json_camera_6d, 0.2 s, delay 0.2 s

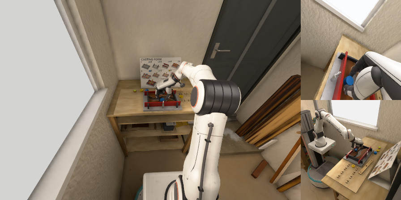R 96 -6 817, 1 76 65, -98 -13 16, 15, tips 22 40 176, 21 90 178, 9 63 89, -14 61 80, -31 59 72. Camera 601, 0 -76 -65
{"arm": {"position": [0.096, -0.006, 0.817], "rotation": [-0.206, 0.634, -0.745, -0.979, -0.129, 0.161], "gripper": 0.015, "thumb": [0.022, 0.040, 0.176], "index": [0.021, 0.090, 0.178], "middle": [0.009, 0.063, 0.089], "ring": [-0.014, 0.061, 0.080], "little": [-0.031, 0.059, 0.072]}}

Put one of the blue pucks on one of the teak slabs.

{"arm": {"position": [0.096, -0.006, 0.817], "rotation": [-0.206, 0.635, -0.744, -0.978, -0.130, 0.161], "gripper": 0.024, "thumb": [0.021, 0.033, 0.176], "index": [0.021, 0.099, 0.178], "middle": [0.009, 0.062, 0.092], "ring": [-0.014, 0.060, 0.082], "little": [-0.031, 0.058, 0.074]}}
